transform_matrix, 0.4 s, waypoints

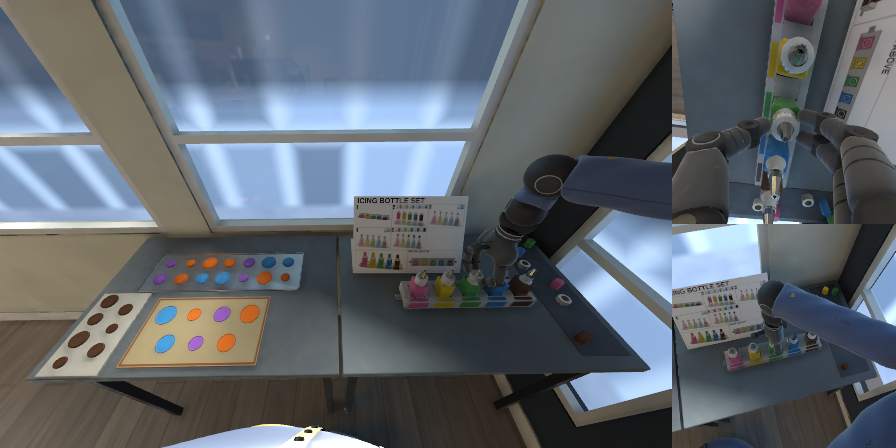R 659 -329 928, 2 1 -100, 94 34 3, 33, tips 0 -28 176, 15 27 178, -15 27 177. Base. Camera 138 12 1525, 73 17 -66, 23 -97 -1
matrix: -0.339 0.941 0.024 0.659 0.941 0.339 0.013 -0.329 0.004 0.027 -1.000 0.928; gripper: 0.033; thumb: 0.000 -0.028 0.176; index: 0.015 0.027 0.178; middle: -0.015 0.027 0.177
base: 0.000 0.000 0.000

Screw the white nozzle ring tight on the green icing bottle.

matrix: -0.892 0.451 -0.001 0.662 0.451 0.892 0.009 -0.330 0.005 0.007 -1.000 0.928; gripper: 0.036; thumb: 0.000 -0.029 0.176; index: 0.015 0.029 0.178; middle: -0.015 0.028 0.178
base: 0.000 0.000 -0.001
